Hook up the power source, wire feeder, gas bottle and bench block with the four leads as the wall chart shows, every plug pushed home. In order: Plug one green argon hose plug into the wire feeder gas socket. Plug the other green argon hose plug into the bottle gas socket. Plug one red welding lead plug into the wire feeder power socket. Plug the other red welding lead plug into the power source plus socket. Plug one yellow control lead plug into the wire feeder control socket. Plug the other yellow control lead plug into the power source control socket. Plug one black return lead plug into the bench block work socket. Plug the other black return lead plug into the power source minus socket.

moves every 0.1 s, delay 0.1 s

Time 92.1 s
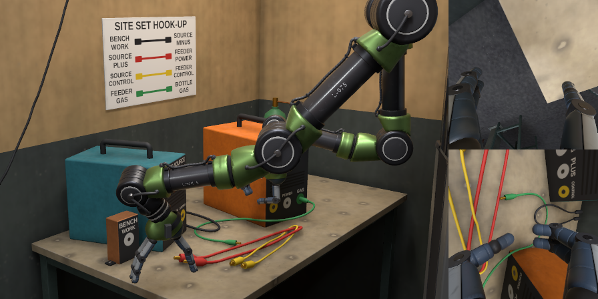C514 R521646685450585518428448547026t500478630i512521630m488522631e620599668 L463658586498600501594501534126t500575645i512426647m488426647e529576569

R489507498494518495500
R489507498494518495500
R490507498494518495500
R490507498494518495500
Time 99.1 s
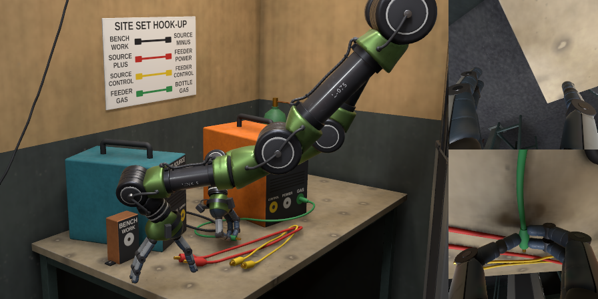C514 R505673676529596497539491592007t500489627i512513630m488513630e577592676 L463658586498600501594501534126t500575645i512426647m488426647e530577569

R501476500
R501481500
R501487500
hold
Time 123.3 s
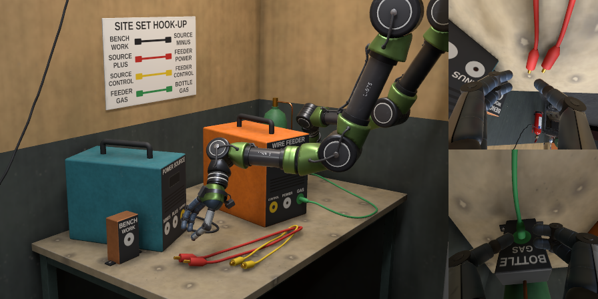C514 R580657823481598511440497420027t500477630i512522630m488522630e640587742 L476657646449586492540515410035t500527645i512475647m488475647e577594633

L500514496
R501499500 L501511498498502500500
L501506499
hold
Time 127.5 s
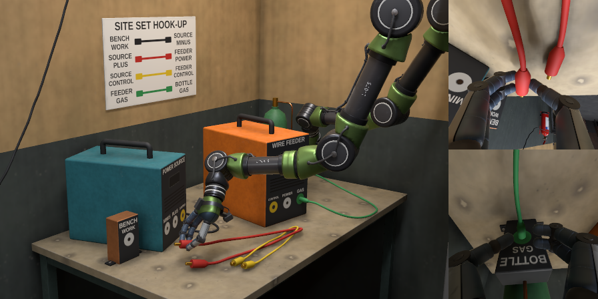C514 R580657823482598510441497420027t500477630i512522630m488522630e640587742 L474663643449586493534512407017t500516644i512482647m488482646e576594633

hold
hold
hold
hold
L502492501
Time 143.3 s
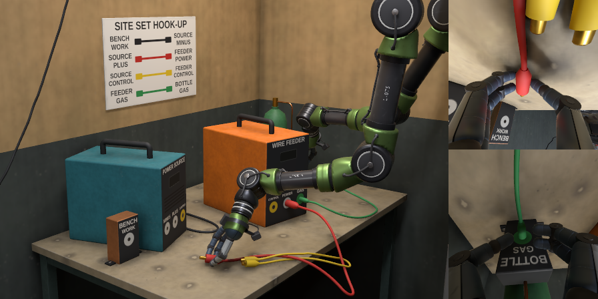C514 R580657823482598510441497420027t500477630i512522630m488522630e640587742 L492674641449586506508512401022t500519646i512480648m488481647e597599625

Lt500500499i500508499m500500499
Li500508499
L501502498
L501500498t500495499i500507498m500505499
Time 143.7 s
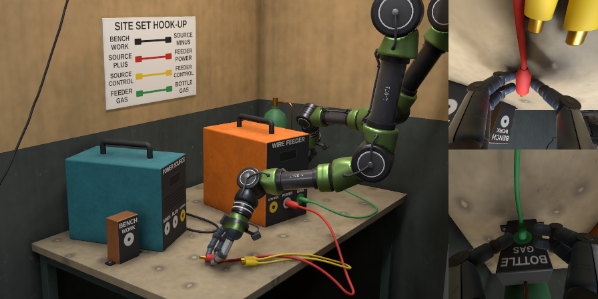C514 R580657823482598510441497420027t500477630i512522630m488522630e640587742 L492674641449586507508512401022t500520645i512481648m488481647e597599625

L501498498t500484494i500516494m500514496
L501494498t500473486i500524489m500522491
L501488499t500472486i500524489m500522491
L501481499t500479490i500518492m500517493
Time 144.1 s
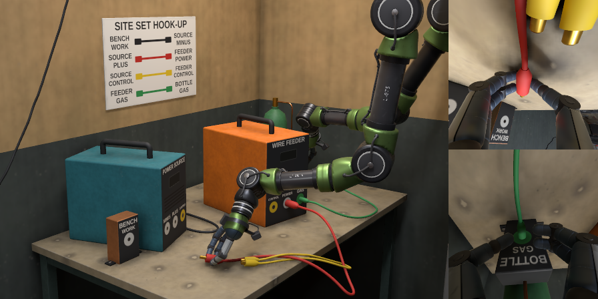C514 R580657823482598510441497420027t500477630i512522630m488522630e640587742 L492673641449586506508512401017t500517644i512483647m488483646e597599624

L501477499t500481491
L501475499
L501476499t500479490i500519492
L501481500t500476489i500521491m500520492
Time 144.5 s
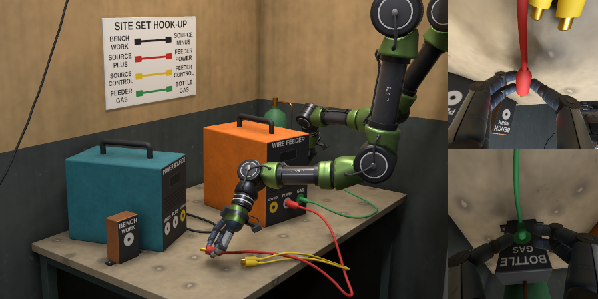C514 R580657823482598510441497420027t500477630i512522630m488522630e640587742 L492666640449586506508512401017t500518644i512484647m488483646e599599624

L501487500t500473486i500523489m500522490
Lt500472486i500524489m500523490
L500496499
hold
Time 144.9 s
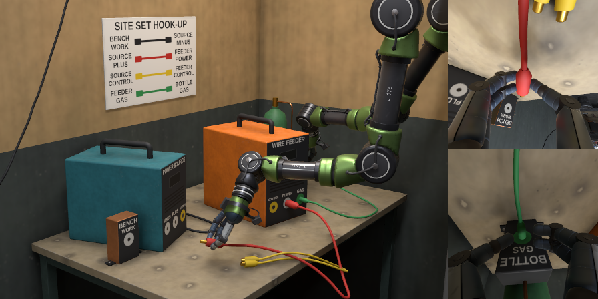C514 R580657823482598510441497420027t500477630i512522630m488522630e640587742 L493662641449586506508512401017t500517644i512484647m488483646e600599624

hold
hold
hold
hold
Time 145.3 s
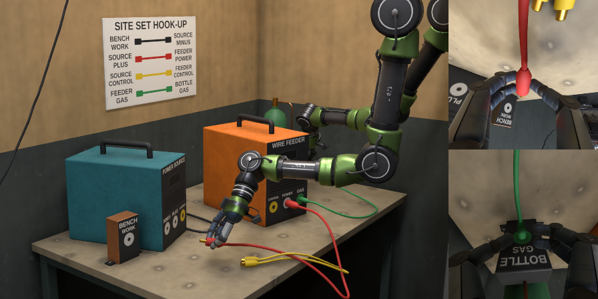C514 R580657823482598510441497420027t500477630i512522630m488522630e640587742 L492661640449586506508512401017t500517644i512484647m488483646e600599624

hold
hold
L501495500
L500490501
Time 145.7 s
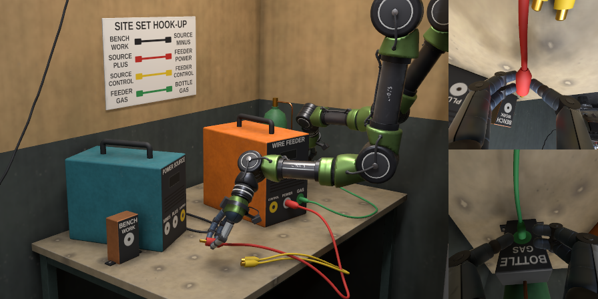C514 R580657823482598510441497420027t500477630i512522630m488522630e640587742 L492661640449586506508512401017t500517644i512484647m488483646e600599624

L499485504500501499500
L496484508499503499500
L494486512498504499500
L493489515497505498500
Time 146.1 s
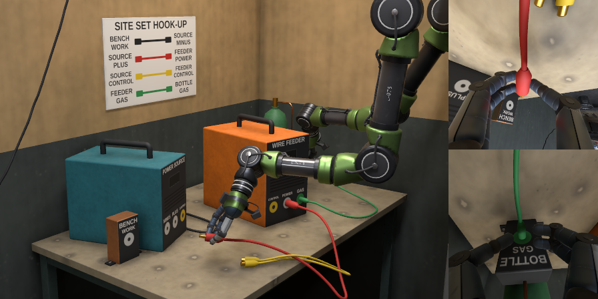C514 R580657823482598510441497420027t500477630i512522630m488522630e640587742 L492657642450586506506511401017t500517644i512484647m488483646e598599624

L493492518497506498500
L492493520497507498500
L493493520497507498500
L494492520497506498500
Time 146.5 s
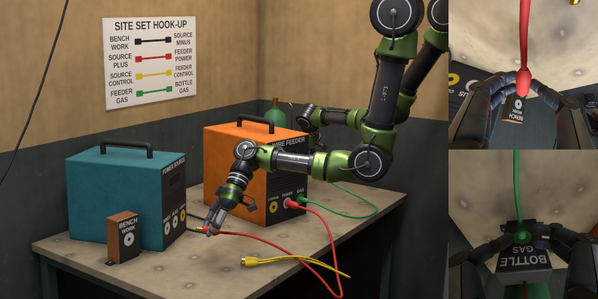C514 R580657823482598510441497420027t500477630i512522630m488522630e640587742 L489655648452587507499507400017t500517644i512484647m488483646e594598627

L494492520498506497500
L495492519498506497500
L495494520498507497500
L496496519498506497500
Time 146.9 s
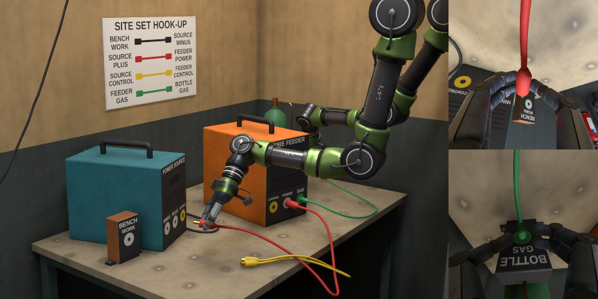C514 R580657823482598510441497420027t500477630i512522630m488522630e640587742 L487652655455589507492504400017t500517644i512484647m488483646e590597629

L495498519498506497500
L495500519498506497500
L496503519498507497500
L496505518499507497500
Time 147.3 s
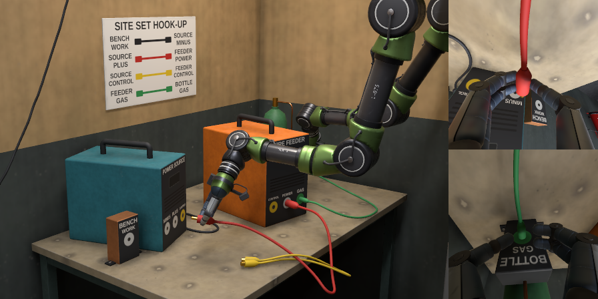C514 R580657823482598510441497420027t500477630i512522630m488522630e640587742 L485652662459591508485502401017t500517644i512484647m488483646e586596632

L498507518499507496500
L499507517498507496500
L500508516498507495500
L500508515498508495500
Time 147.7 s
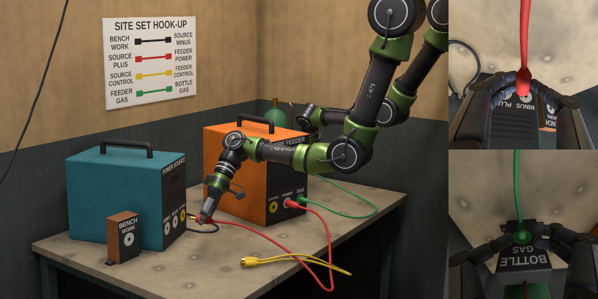C514 R580657823482598510441497420027t500477630i512522630m488522630e640587742 L484655668463593509477501403017t500517644i512484647m488483646e582595635

L499509514499508495500
L497510513499508496500
L493510512499506497500
L489510511499504498500
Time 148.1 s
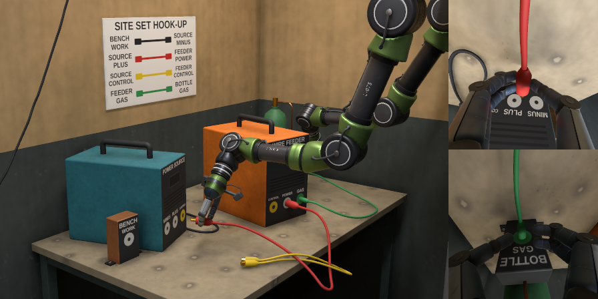C514 R580657823482598510441497420027t500477630i512522630m488522630e640587742 L484658673469594511469501405017t500517644i512484647m488483646e579594638

L487508509500503498500
L488506506
L492503503
L496501501500500500500
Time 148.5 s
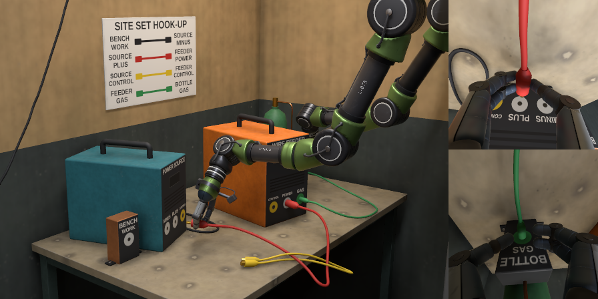C514 R580657823482598510441497420027t500477630i512522630m488522630e640587742 L480661676471595511465501406017t500517644i512484647m488483646e574592641

L499499500
hold
hold
L495499502
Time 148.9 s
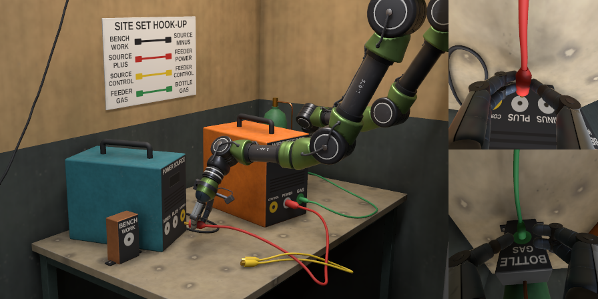C514 R580657823482598510441497420027t500477630i512522630m488522630e640587742 L479661676471595511465501406017t500517644i512484647m488483646e573591641

L489499505
L485498507500501499500
L485498507
L488498506
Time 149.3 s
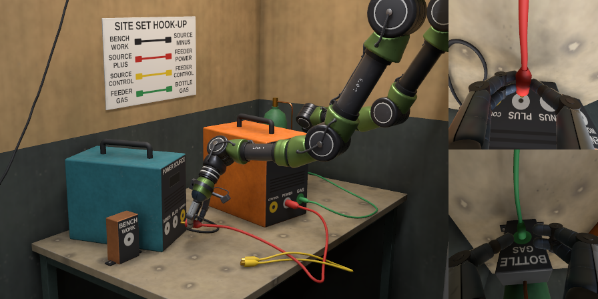C514 R580657823482598510441497420027t500477630i512522630m488522630e640587742 L475661678472595511465501406017t500517644i512484647m488483646e569589644

L490498504
L492499502
L492499502
L491499502
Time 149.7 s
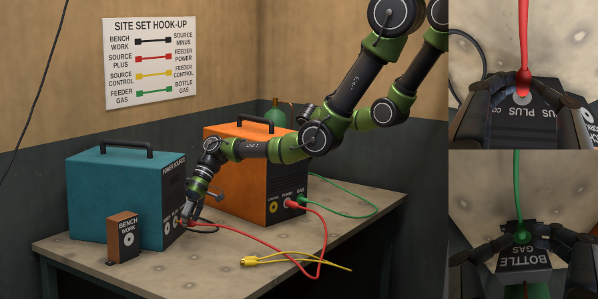C514 R580657823482598510441497420027t500477630i512522630m488522630e640587742 L471661680472595511465501406017t500517644i512484647m488483646e565587646

L491499502
L493498502
hold
hold
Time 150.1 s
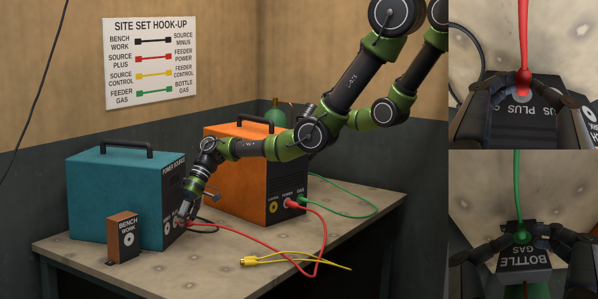C514 R580657823482598510441497420027t500477630i512522630m488522630e640587742 L469661680472595511465501406017t500517644i512484647m488483646e563585647

hold
hold
L496498501
L493498502
L490498503
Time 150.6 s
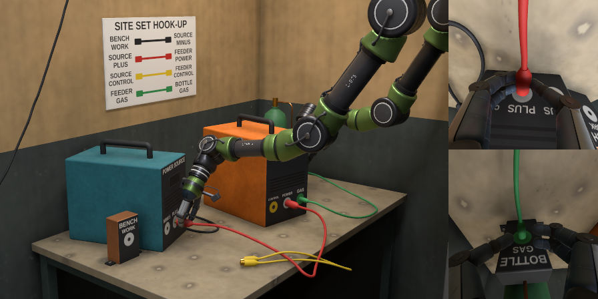C514 R580657823482598510441497420027t500477630i512522630m488522630e640587742 L469662680473595511465501406017t500517644i512484647m488483646e562584648

L488498504500500501500t500473486i500525488m500523489
L485498505
L484497505
L485497505
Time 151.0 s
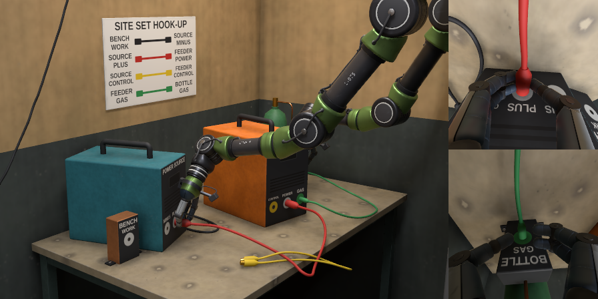C514 R581657823481598510441497420027t500477630i512522630m488522630e640587742 L467662681473596511465500406017t500517644i512484647m488483645e559582649

L488497504
L494497502
L500497500
L504497498
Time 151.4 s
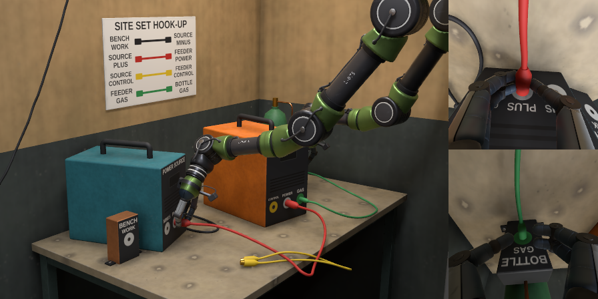C514 R581657823481598510441497420027t500477630i512522630m488522630e640586742 L467662681473596511465500406017t500517644i512484647m488483645e559582649

L506497498
L506497498
hold
hold
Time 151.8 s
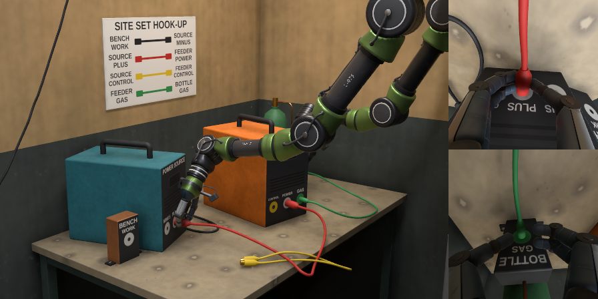C514 R580657823482598510441497420027t500477630i512522630m488522630e640587742 L467662681472595511465501406017t500517644i512484647m488483645e562584648

L505498498
hold
hold
L501498500
L497499501
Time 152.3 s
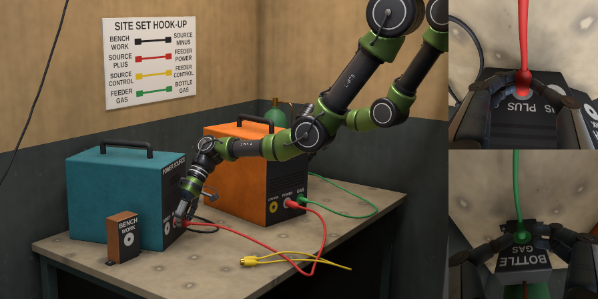C514 R580657823482598510441497420027t500477630i512522630m488522630e640587742 L467662681471595511465501406017t500517644i512484647m488483645e562584648

L493499502
L490498503
L490498503
hold
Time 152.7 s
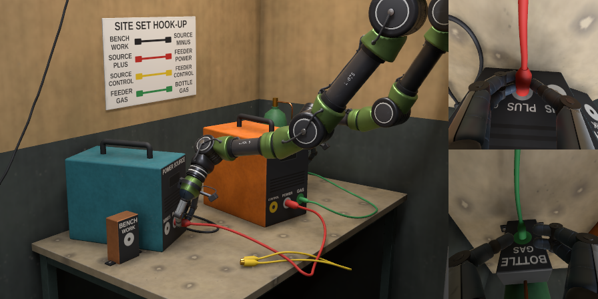C514 R581657823481598510441497420027t500477630i512522630m488522630e640587742 L467662681473596511465500406017t500517644i512484647m488483645e559582649

L495498501
L499498500
L501498499
L502498499
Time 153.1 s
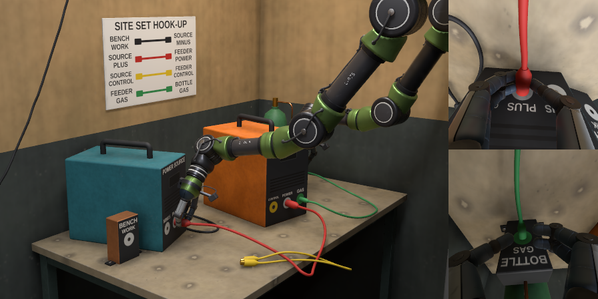C514 R580657823482598510441497420027t500477630i512522630m488522630e640587742 L467662681472595511465500406017t500517644i512484647m488483645e560583649

hold
hold
hold
Lt500479490i500519492m500517493
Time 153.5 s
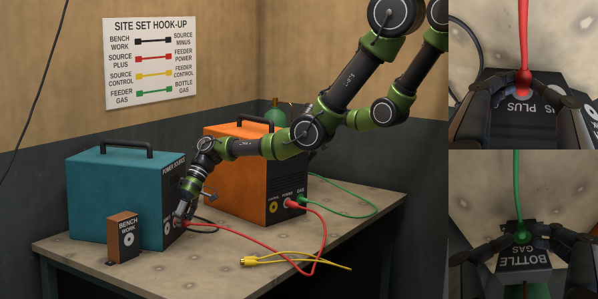C514 R580657823482598510441497420027t500477630i512522630m488522630e640587742 L467662681472595511465501406017t500517644i512484647m488483645e561584648

Lt500492497i500507498m500506498
Lt500501500i500499500m500499500
Lt500502500i500498500m500498500
L501499499t500503500i500497500m500497500
Lt500503500i500496500m500496500
Lt500506500i500493499m500495500
Lt500505501
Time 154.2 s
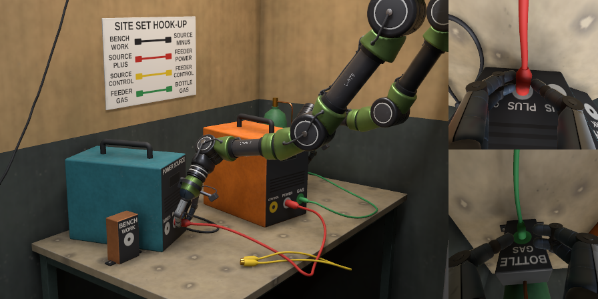C514 R580657823482598510441497420027t500477630i512522630m488522630e640587742 L467661681472595511465501406027t500523644i512478647m488478646e561584648

Lm500497501
Li500499500
hold
Lm500499500
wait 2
R501498499t500498500i500502500m500502500
R501494495501500499500 L501496499
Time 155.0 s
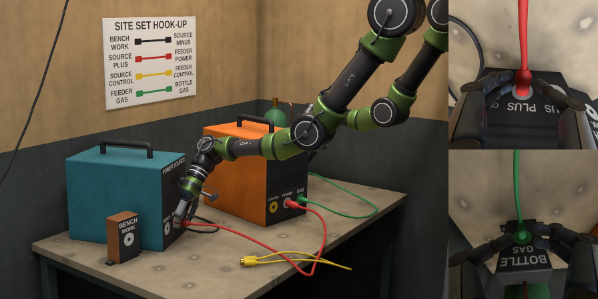C514 R580657823482598510441497420028t500477630i512522630m488522630e640587742 L467662681472595511465501406034t500526645i512475646m488475647e561584648

R502490491501499497500 L502493499
R503484483501499495500 L503489499
R505479477501498494500 L504486498499500500500
R505476471501498493500 L505483498
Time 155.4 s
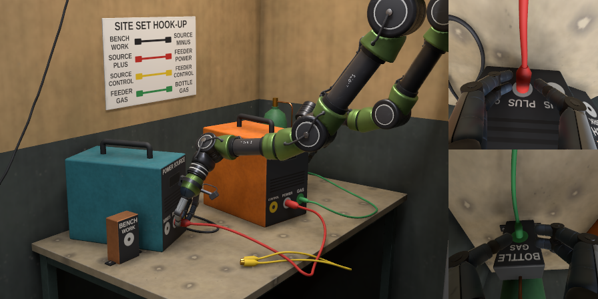C514 R581653819486598511442501419031t500476630i512524630m488524630e641589738 L468659681472595511465500406035t500526645i512475646m488474647e562585647

R506476466501499493500 L506482498498500499500
R507478463500499494500 L507483497
R507480459499499495500 L508483497498499498500
R508482457499499496500 L509483497498499498500
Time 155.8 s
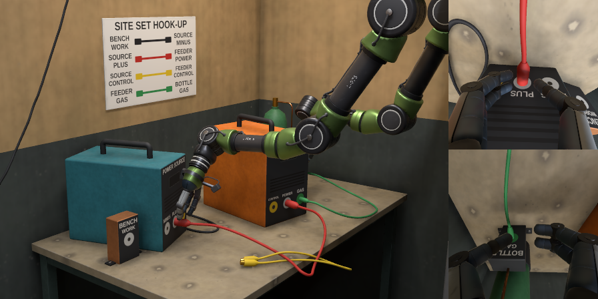C514 R583645807493599512443506418031t500476630i512524630m488524630e645592731 L470653680473596509465499406035t500526645i512475646m488474647e564586647

R509484455499499497500 L510483497497499498500
R511486454499499498500 L511484496497499498500
R512488453498499498500 L512485495497499498500
R513490452498499499500 L513485494496499497500
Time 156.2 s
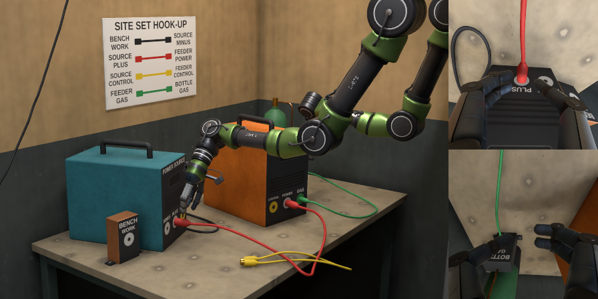C514 R586641792495599511444507417031t500476630i512524630m488524630e651595723 L473648679475597506466497406035t500526645i512475646m488474647e566587646

R513492451498499499500 L514486493496500497500
R514494450497499500500 L514486492496500497500
R516496451497499501500 L515487491496500497500
R518497451497498501500 L516488490496499497500
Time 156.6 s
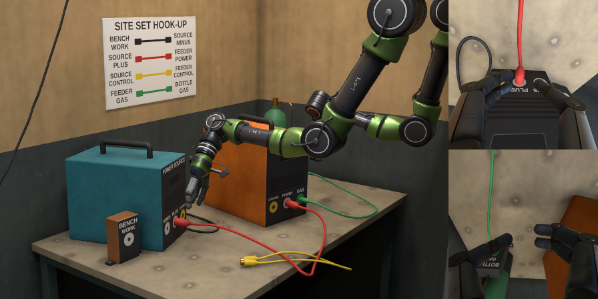C514 R590638775495599509445505417031t500476630i512524630m488524630e659598716 L477644676478598501466494406035t500526645i512475646m488474647e569588645

R519498451497498502500 L517488489496499497500
R520499451497498502500 L517488488496500497500
R521500452496498503500 L517489487496500497500
R523501453496498503500 L518490486496500497500
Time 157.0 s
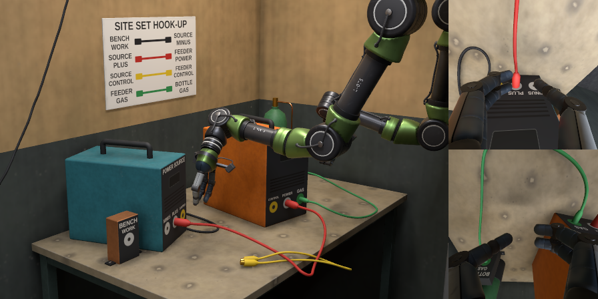C514 R596638759493600506447501415031t500476630i512524630m488524630e670599710 L483640672481598497466490406035t500526645i512475646m488474647e572590643

R524502455496498503500 L519490484495500497500
R524502459497498503500 L518491484496501497500
R523502464497498502500 L517492484496501498500
R519502471497499502500 L514493487497501498500
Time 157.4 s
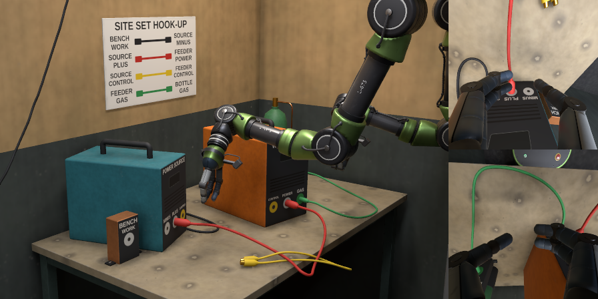C514 R604639745489599502449496414031t500476630i512524630m488524630e683598706 L489637667484598492465487407035t500526645i512475646m488474647e576592641

R515501478 L511495489
R509501487498500501500 L506497493498500499500
hold
R502500498 L502499499
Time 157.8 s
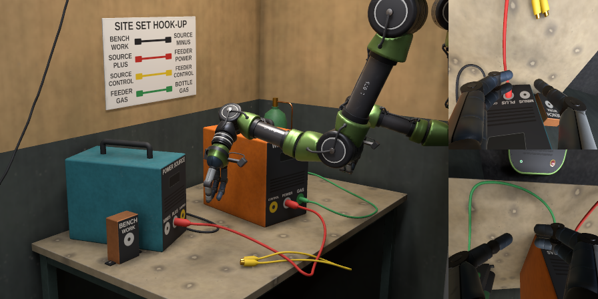C514 R607639739488599500449494414031t500476630i512524630m488524630e688598705 L491636664486598490464485408035t500526645i512475646m488474647e578593639

hold
hold
hold
B500502501
B501509502
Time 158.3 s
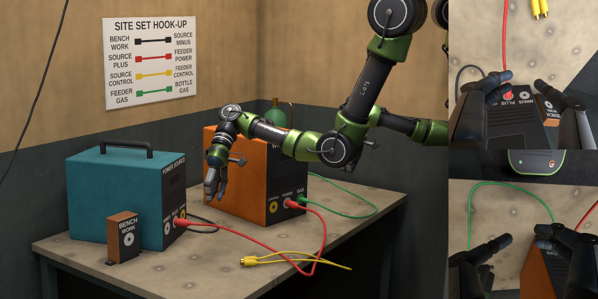C514 R607639739488599500449494414031t500476630i512524630m488524630e688598705 L491636664486598490465485408035t500526645i512475646m488474647e578593639

B502519505
B502530508
B503539510
B504547512
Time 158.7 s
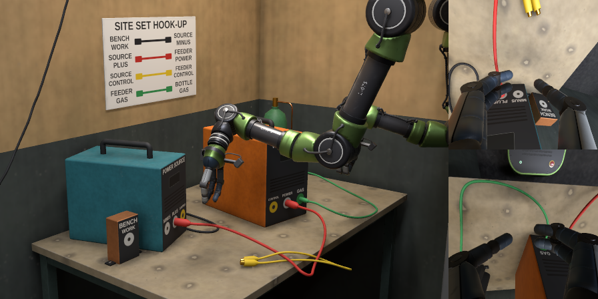C514 R600639732488599499451493413031t500476630i512524630m488524630e679598697 L485635655486598489466485407035t500526645i512475646m488474647e570593629

B504553514
B504558516
B505562517
B505564517
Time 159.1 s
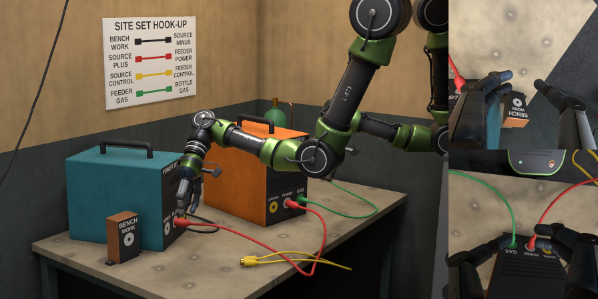C514 R580639711488599499455494411031t500476630i512524630m488524630e660598680 L469636629486598489470485406035t500526645i512475646m488474647e555593606

B505564517
B505562517
B504559516
B504555515
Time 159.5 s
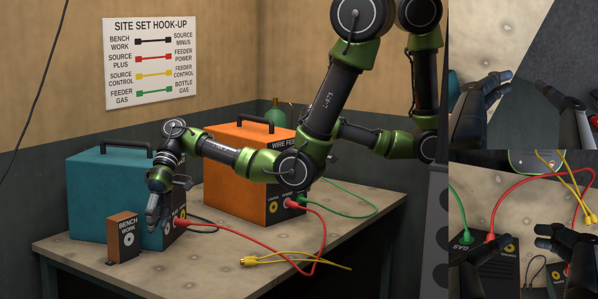C514 R558639686488599499459494409031t500476630i512524630m488524630e641598659 L452636598487598488475485404035t500526645i512475646m488474647e539593581

B504549513
B503541511
B502532509
B502522506
